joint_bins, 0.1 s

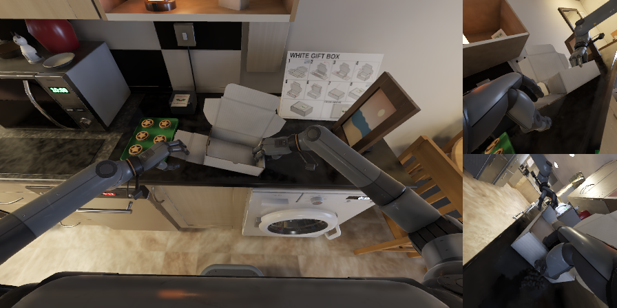R joints 22 50 -31 104 98 -54 -68, 530 -114 31, 19 32 -93, 1 94 33, 3, tips 16 41 121, 25 61 124, 6 60 123, -13 42 57. L joints -12 68 -13 126 113 -14 -53, 490 193 85, 41 -48 -77, -58 52 -63, 45, tips 17 -15 124, 26 -77 125, 6 -78 124, -13 -40 66. Torso joints 756. Base. Head 1 52. Camera 120 1 590, 61 1 -79, 1 -100 0

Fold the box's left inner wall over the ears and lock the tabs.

129 127 127 127 128 128 128 0 128 128 128 128 128 128 128 128 128 128 128 128 115 104 144 123 135 113 105 124 128 128 128 128 128 128 128 128 127 128 128 128 128 128 128 128 128 128
